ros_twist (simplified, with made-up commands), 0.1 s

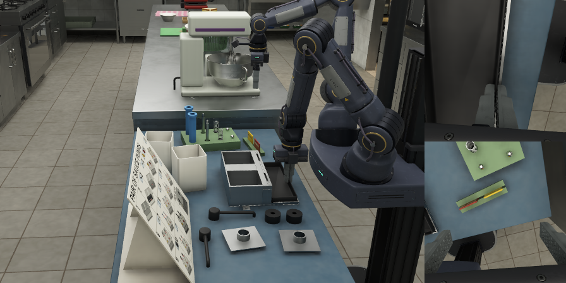R 340 -349 271, 0 0 -100, -18 -98 0, 110. L 273 7 27, 0 0 -100, -100 0 0, 2. Base. Camera 668 1473 820, -8 -91 -40, -100 8 1

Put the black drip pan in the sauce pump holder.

right_twist: {linear: {x: 0.000, y: 0.000, z: 0.000}, angular: {x: 0.00, y: 0.00, z: 0.00}}
right_gripper: {position: 0.110}
left_twist: {linear: {x: -0.001, y: 0.000, z: -0.009}, angular: {x: 0.03, y: 0.02, z: 0.00}}
left_gripper: {position: 0.014}
cmd_vel: {linear: {x: 0.000, y: 0.000}, angular: {z: 0.00}}
